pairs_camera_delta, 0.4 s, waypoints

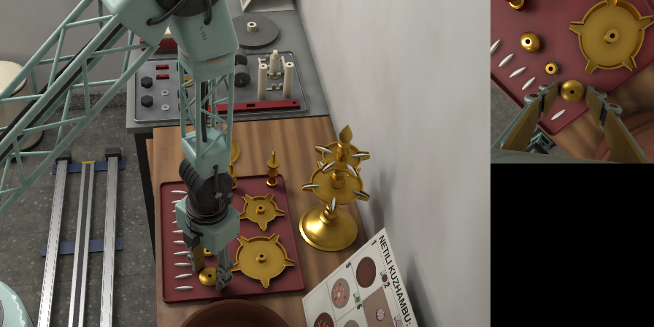R -84 256 1463, -2 68 73, 75 50 -44, 64. Camera 1283, 2 -68 -74

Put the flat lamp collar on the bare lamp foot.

position x=+0 y=+2 z=+2 rotation rx=+0.0 ry=+0.2 rz=-0.1
